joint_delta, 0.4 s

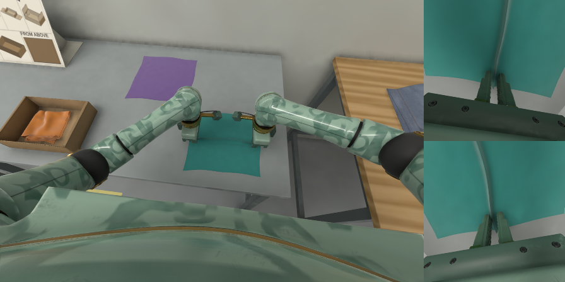R joints 57 25 -85 86 83 -92 -1, 432 -114 793, 0 0 -100, 100 2 0, 13. L joints 32 16 -48 88 70 -116 -6, 425 111 794, 0 -1 -100, -100 -1 0, 12. Torso joints 383. Base. Head 7 63. Camera 112 8 1400, 45 5 -89, 12 -99 0

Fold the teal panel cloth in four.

R497496500490502502493496 L500499499493498503497494
